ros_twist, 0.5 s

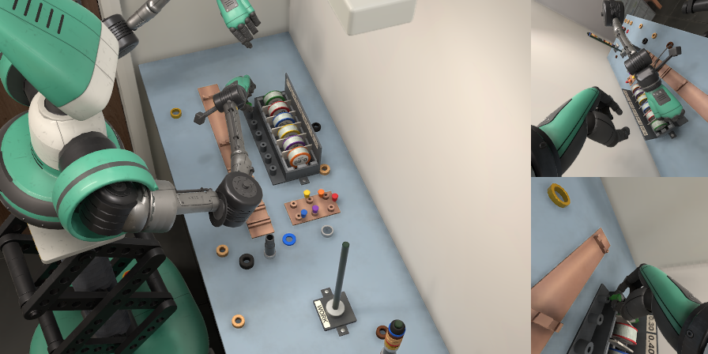R 532 167 56, 49 -3 -87, 15 99 6, 1, tips 15 34 124, 17 56 126, 7 45 62, -11 43 56, -22 42 51. L 540 183 285, 40 -7 -91, 17 98 0, 16, tips 15 -25 124, 15 -68 126, 6 -44 74, -10 -40 66, -21 -39 60. Base. Camera -47 -1054 1540, 27 53 -80, 89 -46 0

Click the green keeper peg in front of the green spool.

right_twist: {linear: {x: 0.001, y: -0.003, z: -0.006}, angular: {x: 0.01, y: 0.02, z: 0.02}}
right_gripper: {position: 0.000}
right_thumb: {thumb_x: 0.000, thumb_y: 0.000, thumb_z: 0.000}
right_index: {index_x: 0.000, index_y: 0.000, index_z: 0.000}
right_middle: {middle_x: 0.000, middle_y: 0.000, middle_z: 0.000}
right_ring: {ring_x: 0.000, ring_y: 0.000, ring_z: 0.000}
right_little: {little_x: 0.000, little_y: 0.000, little_z: 0.000}
left_twist: {linear: {x: 0.000, y: 0.000, z: 0.000}, angular: {x: 0.00, y: 0.00, z: 0.00}}
left_gripper: {position: 0.016}
left_thumb: {thumb_x: 0.000, thumb_y: 0.000, thumb_z: 0.000}
left_index: {index_x: 0.000, index_y: 0.000, index_z: 0.000}
left_middle: {middle_x: 0.000, middle_y: 0.000, middle_z: 0.000}
left_ring: {ring_x: 0.000, ring_y: 0.000, ring_z: 0.000}
left_little: {little_x: 0.000, little_y: 0.000, little_z: 0.000}
cmd_vel: {linear: {x: 0.000, y: 0.000}, angular: {z: 0.000}}
